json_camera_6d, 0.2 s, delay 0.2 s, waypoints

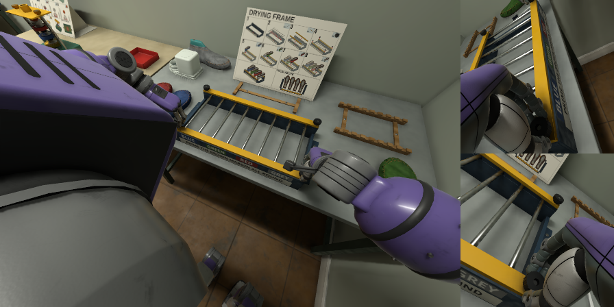R 222 58 497, 0 53 84, 46 -75 48, 19, tips 15 29 124, 24 62 126, 6 63 126, -10 42 56. L -205 -112 607, 0 53 85, -98 -15 10, 19, tips 14 -30 124, 24 -65 125, 7 -63 125, -10 -43 56. Base. Head 40 57. Camera 541, 0 -54 -84
{"right": {"position": [0.222, 0.058, 0.497], "rotation": [-0.887, -0.392, 0.244, 0.461, -0.749, 0.476], "gripper": 0.019, "thumb": [0.015, 0.029, 0.124], "index": [0.024, 0.062, 0.126], "middle": [0.006, 0.063, 0.126], "ring": [-0.010, 0.042, 0.056]}, "left": {"position": [-0.205, -0.112, 0.607], "rotation": [-0.181, 0.831, -0.525, -0.984, -0.152, 0.098], "gripper": 0.019, "thumb": [0.014, -0.030, 0.124], "index": [0.024, -0.065, 0.125], "middle": [0.007, -0.063, 0.125], "ring": [-0.010, -0.043, 0.056]}, "base": [0.000, 0.000, 0.000], "head": [0.701, 1.001]}

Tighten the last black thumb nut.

{"right": {"position": [0.221, 0.058, 0.497], "rotation": [-0.578, -0.686, 0.442, 0.816, -0.487, 0.312], "gripper": 0.004, "thumb": [0.018, 0.041, 0.121], "index": [0.023, 0.053, 0.123], "middle": [0.006, 0.054, 0.122], "ring": [-0.010, 0.042, 0.056]}, "left": {"position": [-0.206, -0.112, 0.607], "rotation": [-0.575, 0.686, -0.446, -0.818, -0.486, 0.309], "gripper": 0.005, "thumb": [0.016, -0.042, 0.121], "index": [0.023, -0.061, 0.124], "middle": [0.006, -0.056, 0.123], "ring": [-0.010, -0.043, 0.056]}, "base": [0.001, 0.000, 0.000], "head": [0.696, 1.000]}
